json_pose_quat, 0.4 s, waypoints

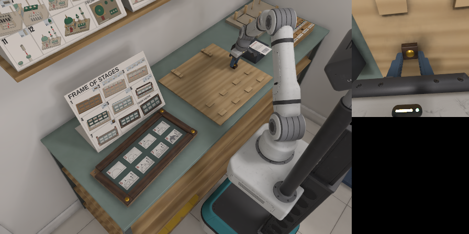R 545 -371 35, 16 0 -99, 0 100 0, 31. Base. Camera -80 797 1129, 42 -46 -78, -72 -69 2
{"arm": {"position": [0.545, -0.371, 0.035], "rotation": [0.081, 0.000, 0.997, 0.001], "gripper": 0.031}, "base": [0.000, 0.000, 0.000]}

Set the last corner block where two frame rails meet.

{"arm": {"position": [0.546, -0.362, 0.063], "gripper": 0.019}}
